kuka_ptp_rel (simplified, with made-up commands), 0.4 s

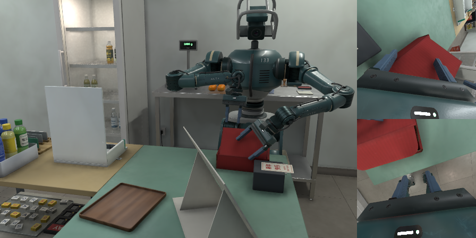R joints 81 25 -88 134 71 -100 108, 309 -60 163, 24 -3 -97, -2 -100 3, 46. L joints 70 36 -87 89 107 -45 1, 500 25 102, 6 -71 -70, -62 -58 53, 96. Torso joints 413. Base. Camera 1738 147 559, -91 -31 -26, -32 95 -1

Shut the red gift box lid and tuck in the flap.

R: PTP_REL {A1 6.05, A2 -14.98, A3 -7.46, A4 -2.07, A5 -13.67, A6 -0.49, A7 11.78}
R: GRIP(49.6)
L: PTP_REL {A1 0.24, A2 0.02, A3 0.03, A4 0.11, A5 0.03, A6 -0.16, A7 0.22}
SET_torso({t1 -2.2})
